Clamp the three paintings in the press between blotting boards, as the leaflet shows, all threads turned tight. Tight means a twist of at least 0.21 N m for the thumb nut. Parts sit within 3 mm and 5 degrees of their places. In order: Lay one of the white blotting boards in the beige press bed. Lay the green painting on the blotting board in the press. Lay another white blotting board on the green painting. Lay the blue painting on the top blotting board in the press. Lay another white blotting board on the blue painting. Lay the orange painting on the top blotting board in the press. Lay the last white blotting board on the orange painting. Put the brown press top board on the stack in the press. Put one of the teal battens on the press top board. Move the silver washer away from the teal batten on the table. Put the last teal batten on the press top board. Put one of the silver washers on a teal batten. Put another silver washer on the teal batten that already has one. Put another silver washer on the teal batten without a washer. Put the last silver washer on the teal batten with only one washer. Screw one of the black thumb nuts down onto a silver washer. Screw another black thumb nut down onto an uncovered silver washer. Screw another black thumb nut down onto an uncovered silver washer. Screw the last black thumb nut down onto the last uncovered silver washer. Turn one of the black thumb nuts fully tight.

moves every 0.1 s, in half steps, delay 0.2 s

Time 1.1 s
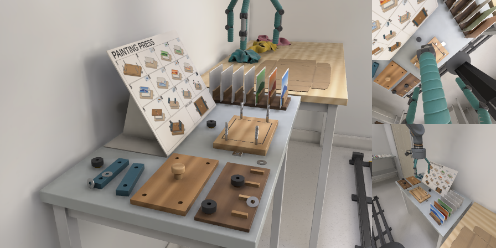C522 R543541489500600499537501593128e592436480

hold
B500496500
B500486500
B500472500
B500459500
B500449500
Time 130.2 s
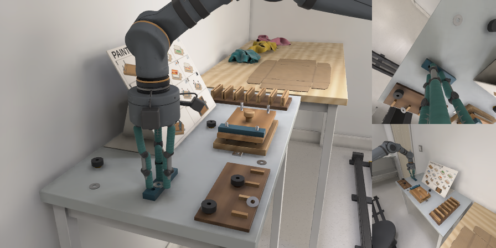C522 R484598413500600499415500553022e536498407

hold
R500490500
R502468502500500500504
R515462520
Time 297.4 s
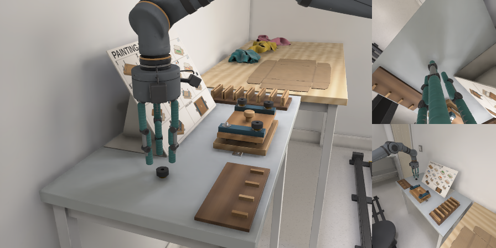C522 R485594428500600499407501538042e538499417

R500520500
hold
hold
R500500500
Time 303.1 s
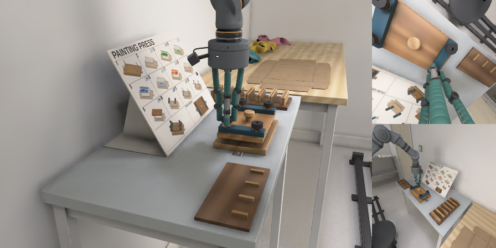C522 R526584466500600499565500424027e562475435

R500502498500618500500
R500502498500618500500
R500502498500618500500
R500502498500612500500
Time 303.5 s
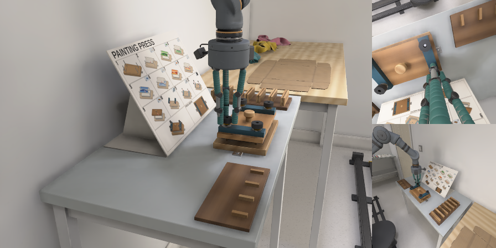C522 R526584466500600499483499401027e561476433

R500502498500570500500
R500502500500526500500
hold
hold
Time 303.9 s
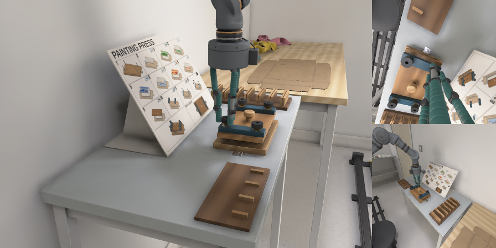C522 R526584466500600499428499431027e561477431

R500502500500450500510
R500502500500400500507
R500502500500380500500
R498500500500380500500
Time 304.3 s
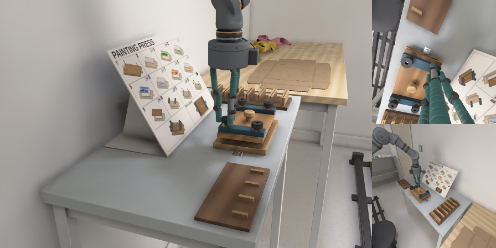C522 R526584466500600499445499416030e561477432

R498500500500382500500
R500500500500382500500
R500498500500382500500
R500498500500380500500
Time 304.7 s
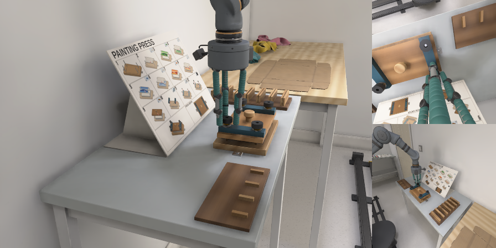C522 R526585465500600499530499405034e562475434

R500500500500380500500
R500502500498382500500
R500500500498382500500
R500500500500382500500
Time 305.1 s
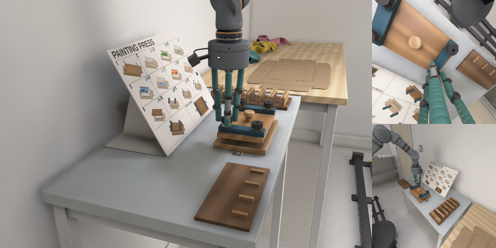C522 R526584465500600500593500463034e562474436

R500500500500382500500
R500500500500382500500
R500500500498380500500
R500500500498380500500
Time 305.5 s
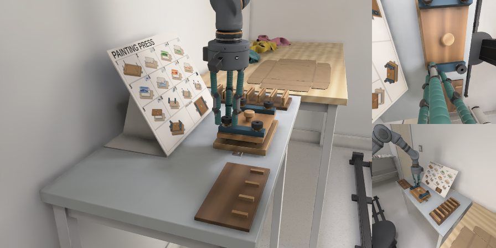C522 R526584465500600500588500547034e563474438

R500500500500382500500
R500500500500382500500
R500500500500382500500
R500500502500382500500
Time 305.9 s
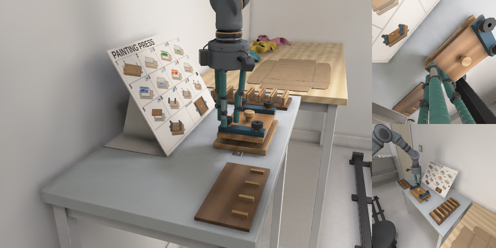C522 R526584465500600500519500598034e564473439

R500500500500382500500
R500500500500380500500
R500500500500380500500
R500500500500382500500
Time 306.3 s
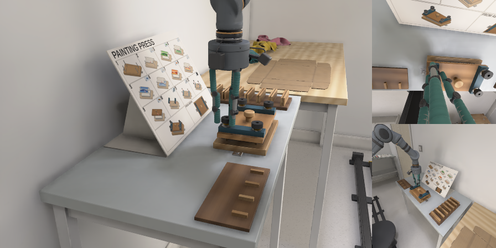C522 R526584466500600500437500578034e566474441

R500500500500382498500
R500500500500382498500
R500500500500382500500
R500500500500390500500
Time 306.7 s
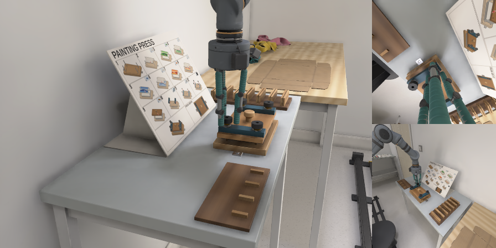C522 R526584466500600500400500501034e566474442

R500500500500430500500
R500500500500474500500
hold
hold
